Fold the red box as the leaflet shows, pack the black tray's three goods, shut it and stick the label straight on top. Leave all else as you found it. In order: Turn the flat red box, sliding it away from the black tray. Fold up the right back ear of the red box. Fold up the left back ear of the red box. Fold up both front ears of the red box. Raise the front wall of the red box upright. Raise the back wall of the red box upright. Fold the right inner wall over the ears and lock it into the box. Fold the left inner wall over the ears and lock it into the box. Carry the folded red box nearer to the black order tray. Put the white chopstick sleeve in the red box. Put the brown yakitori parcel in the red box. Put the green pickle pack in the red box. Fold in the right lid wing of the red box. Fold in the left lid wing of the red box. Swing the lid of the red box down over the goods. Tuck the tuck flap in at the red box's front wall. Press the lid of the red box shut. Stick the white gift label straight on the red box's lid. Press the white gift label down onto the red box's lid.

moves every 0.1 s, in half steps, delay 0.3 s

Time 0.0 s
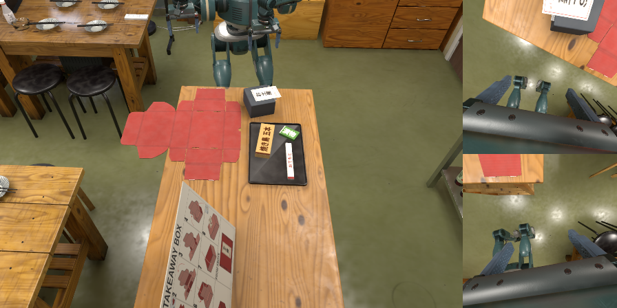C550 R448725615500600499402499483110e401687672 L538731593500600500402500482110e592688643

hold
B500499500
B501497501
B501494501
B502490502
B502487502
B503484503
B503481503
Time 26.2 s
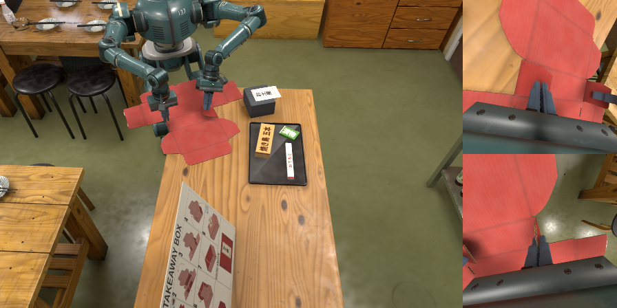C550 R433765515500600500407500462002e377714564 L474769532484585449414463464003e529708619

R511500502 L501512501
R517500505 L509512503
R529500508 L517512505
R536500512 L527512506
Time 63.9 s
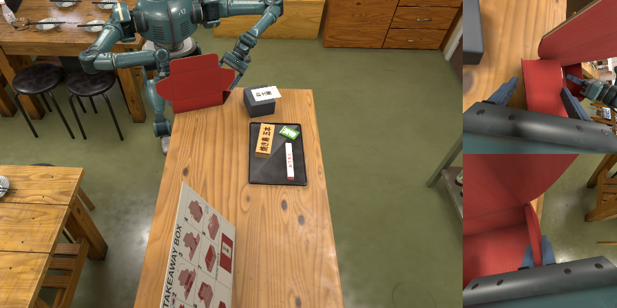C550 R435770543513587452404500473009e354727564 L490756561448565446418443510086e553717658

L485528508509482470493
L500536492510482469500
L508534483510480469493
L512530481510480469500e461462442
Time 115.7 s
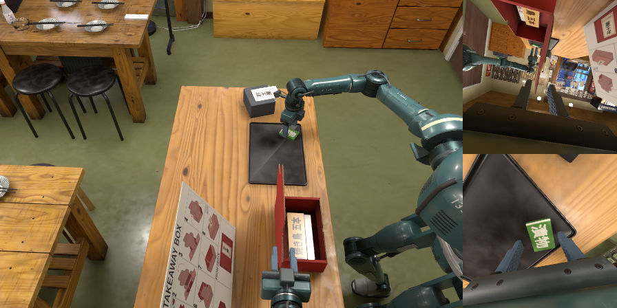C550 R561767500500600500556500583070e635715511 L536716346507524597400500507032e606704280

hold
R500500500500500500497
hold
R501500499500500500497
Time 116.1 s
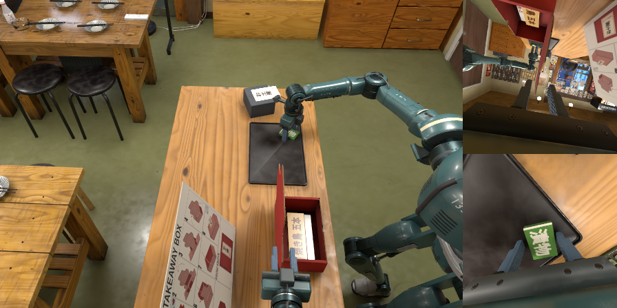C550 R561772500500600500556500583064e635717511 L536716346507524597400500507032e606704280

hold
R500500500500500500497
hold
R500500500500500500497
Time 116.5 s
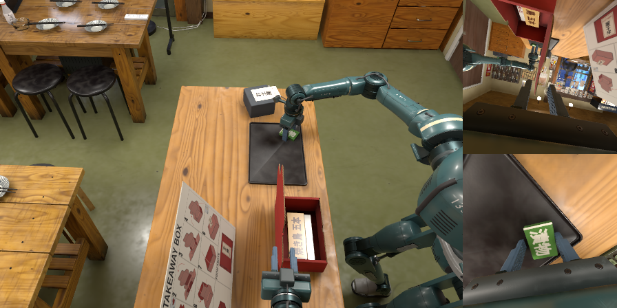C550 R561772500500600500556500583058e635717511 L536716346507524597400500507032e606704280

hold
R500500500500500500497
hold
R500500500500500500497
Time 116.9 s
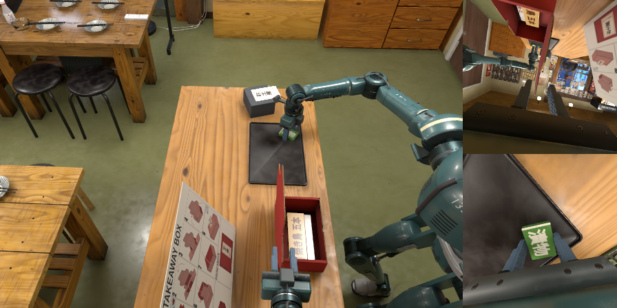C550 R561772500500600500556500583052e635717511 L536716346507524597400500507032e606704280

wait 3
R500462500
R498424496500502500500
R500406470500514503500e494470500
R504414438500530503500
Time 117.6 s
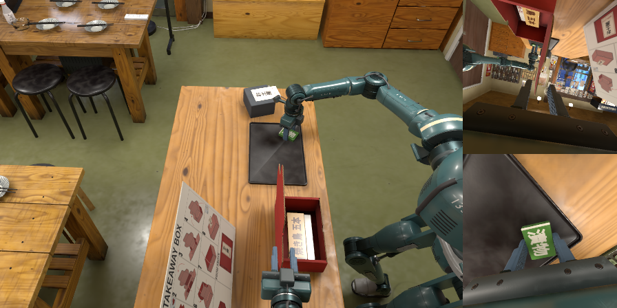C550 R561772500500600500556500583049e635717511 L536716346507524597400500507032e606704280

R507440405499546501500
R508470381499556501500
R509488371499560501500
R509490368497562503500
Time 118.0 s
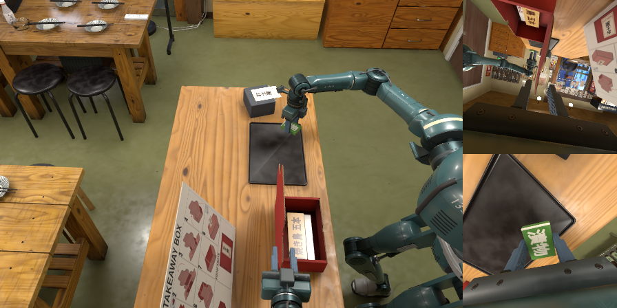C550 R562756494499600500565501576049e634712511 L536716346507524597400500507032e606704280

R510490370497562503500e452492469 Le500500500
R510492370499560501500
R504492370499552501500
R500494368499542501500
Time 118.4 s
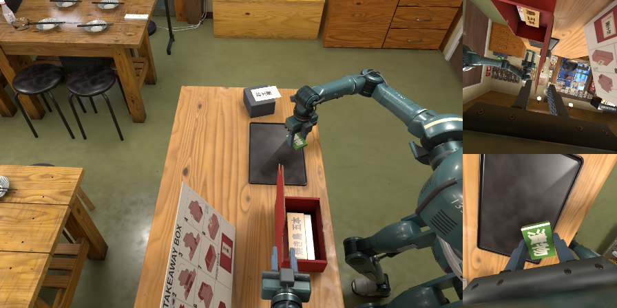C550 R564751468497600500590503544049e627712507 L536716346507524597400500507032e606704280

R495496371499526501500
R490498370499516501500
R488500370499510501500
R486500369499508501500
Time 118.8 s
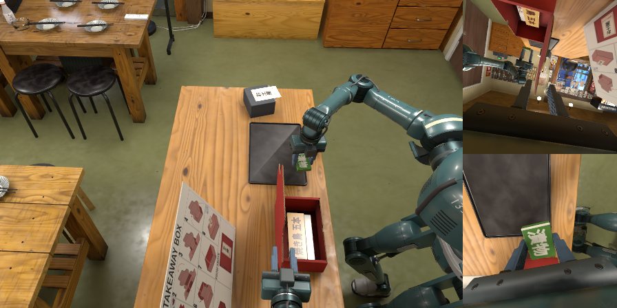C550 R565749441496600500600504508049e614710496 L536716346507524597400500507032e606704280

R486500369499506501500
R486500369500506500500e456484390
R488500370501506501500e464486384
R488500379500506503500e474490388
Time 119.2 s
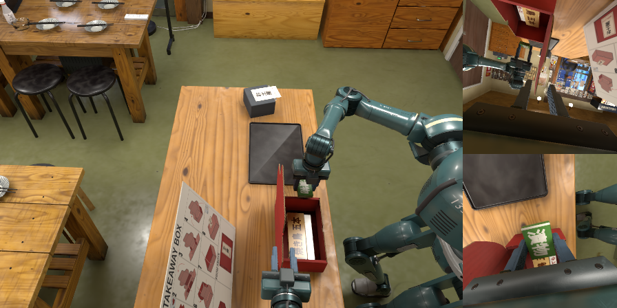C550 R562749413495600500600505499049e600709478 L536716346507524597400500507032e606704280

R493500422
R496500475
R497498500
hold
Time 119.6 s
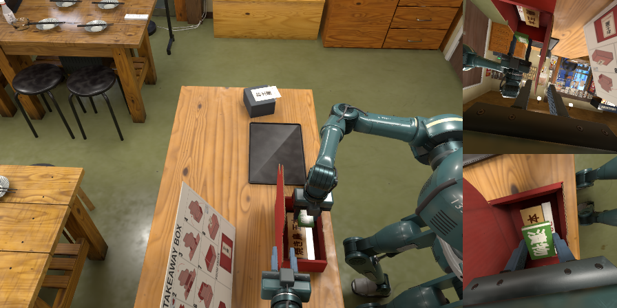C550 R560749386495600501600505494049e592707453 L536716346507524597400500507032e606704280

hold
hold
hold
hold
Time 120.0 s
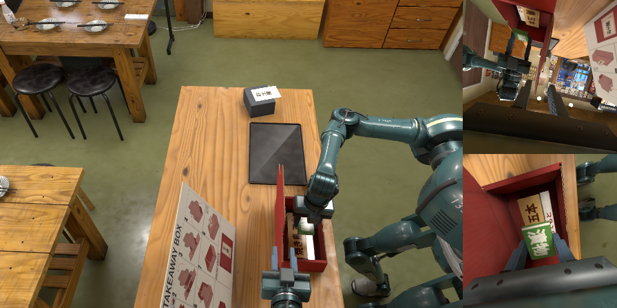C550 R559749383495600501600505494049e592707450 L536716346507524597400500507032e606704280

R500500503
hold
hold
hold
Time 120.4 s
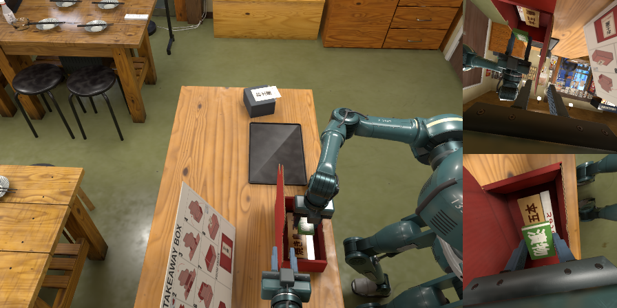C550 R559749383494600500600506494049e592707450 L536716346507524597400500507032e606704280

R496532499
R489564498
R489574498
R490560499
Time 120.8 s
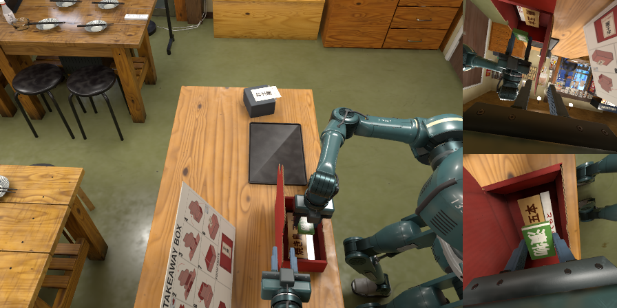C550 R559749383494600500600506494049e592707451 L536716346507524597400500507032e606704280

R494546500
R497534500500500500507
R500518500
hold
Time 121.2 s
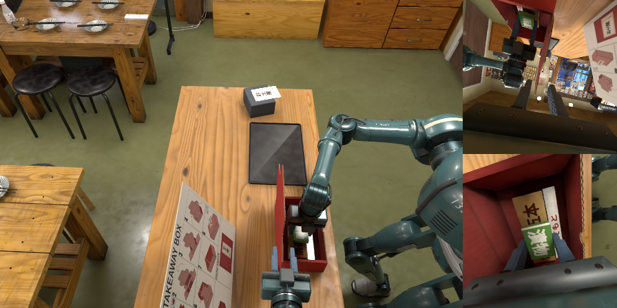C550 R557763383495600501600505494049e592713450 L536716346507524597400500507032e606704280

R501500501
hold
R500500500
hold
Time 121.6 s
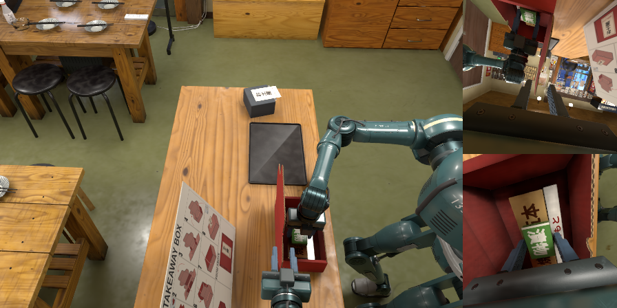C550 R557767383495600500600505494056e592715450 L536716346507524597400500507032e606704280

hold
R503452500
R507408504497500500500 L503500500500498500500
R509398525484500502500
R509422555473502502500
R501450583462504503500
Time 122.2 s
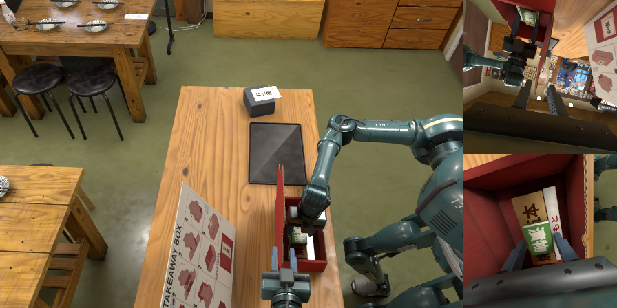C550 R557760383495600500600505494056e592714450 L536717346507524597400500507032e606704280

R496470598453504503497
R493480603449504504500
R492480605449504504500
R492480605451504506500
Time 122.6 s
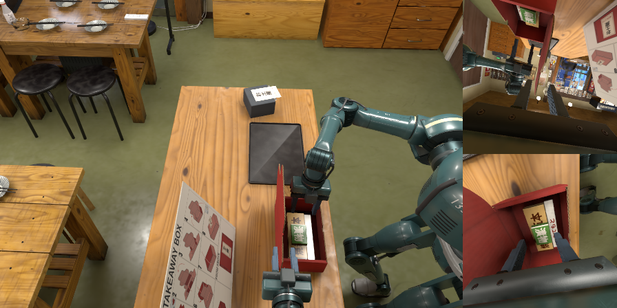C550 R558746396492597479599506491056e596710467 L536716346506524597400500506032e606704279

R490480604449504504500 L500500506
R480478597444504505500 L502500532
R462478585439504506497 L505500565500500500497
R432480554435506508500 L505500582
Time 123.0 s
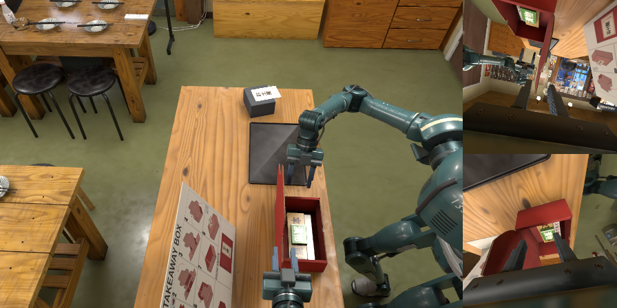C550 R557741418487583446599506486053e612719494 L536716346506524597400500506032e606704279

R407482523431506509500 L505500582500500500494
R392484500428506509500 L502502579
R394486493432506508500 L504502575500500500494e484494526
R432492494458504504500 L504500551e493490516
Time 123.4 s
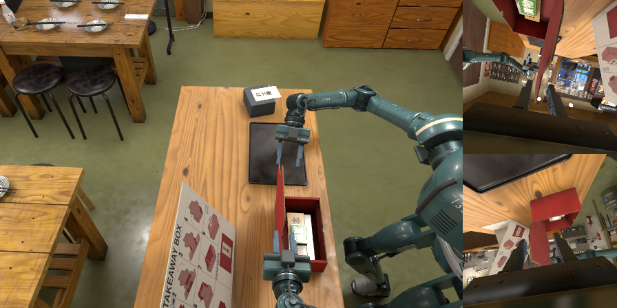C550 R547736433482551416598504481053e625727504 L537716360506524597400500506025e605704281

R476498494484502502500 L502498518501498501494
L503498503
L503498500500500500496
hold
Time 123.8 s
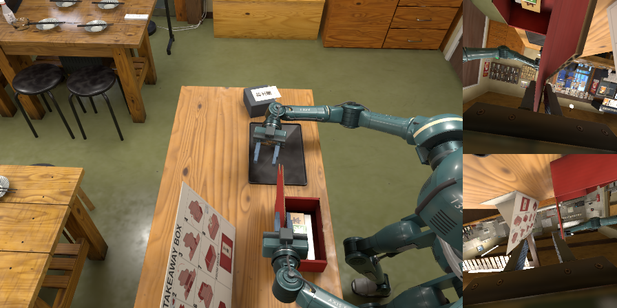C550 R529734433478514404597500477050e616738492 L538717372506524597400500506013e602703286

L500500500500500500497
hold
hold
hold
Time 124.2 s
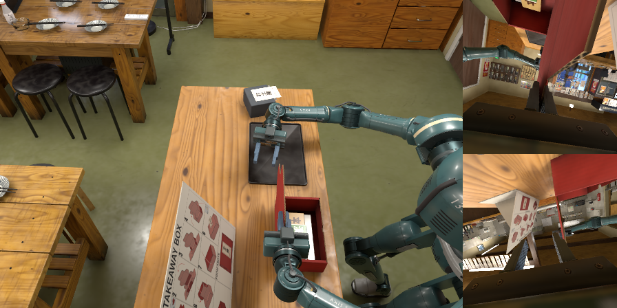C550 R529734432477514404597500477050e616738492 L538716373506524597400500506003e602703286

R498498473500500500506
R500498450 L500500500500500500504
R521500454
R544500473
R556500476500498500500
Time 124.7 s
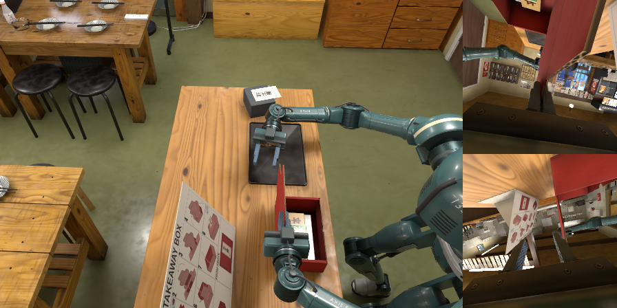C550 R529734429477514404597500477056e616738491 L538716373506524597400500506002e602703286

R553500462500492500500 L499500499
R546500442500488500500
R536500432500486500494
R520500429500486500500e478500479
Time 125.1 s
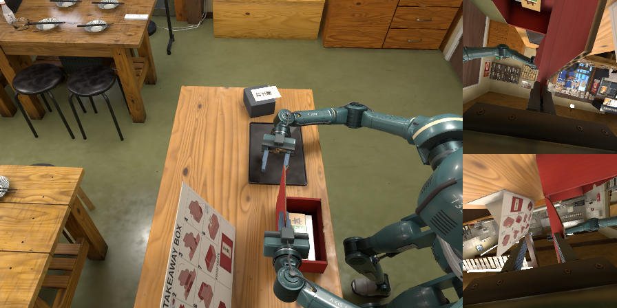C550 R538734422478514404597500478056e620741495 L538716372507524597400500507002e602703286

R506500432500488500494
R497500442500490500500
R489500454500490500494
R482500467500492500500
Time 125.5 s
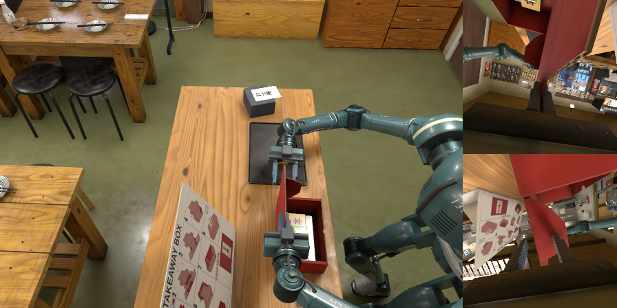C550 R544734409487514402599500487046e619742493 L538716372507524597400500507002e602703286

R480500478500496500494
R484500488500498500500
R489500495500500500494
R493500499
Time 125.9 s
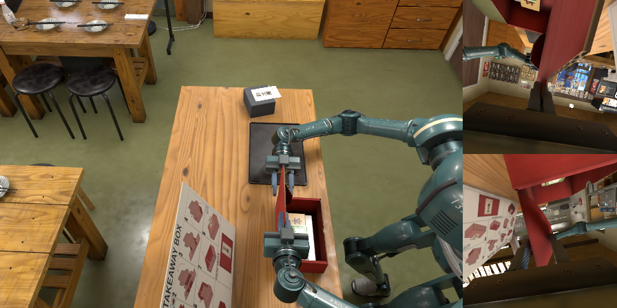C550 R541734400494514401600500493035e612742486 L538716372506524597400500506002e602703286

R494500500500500500494 L501500501500500500510
hold
R499500501500500500494
hold
